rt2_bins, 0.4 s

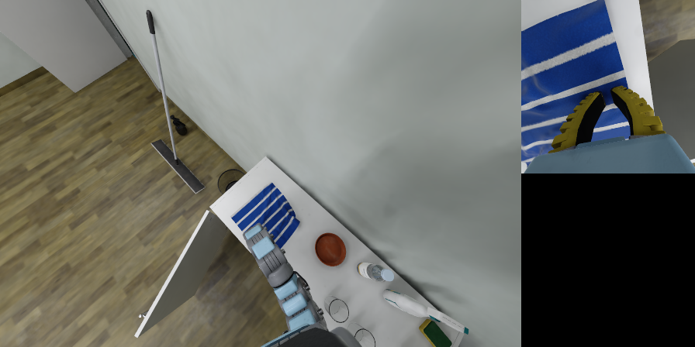R 311 -20 826, 0 0 -100, -29 96 0, 14. Base. Head -25 69. Camera 271 -24 1811, 33 -15 -93, -42 -91 0

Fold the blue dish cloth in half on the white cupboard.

0 128 143 128 127 128 122 221 128 128 128 128 128
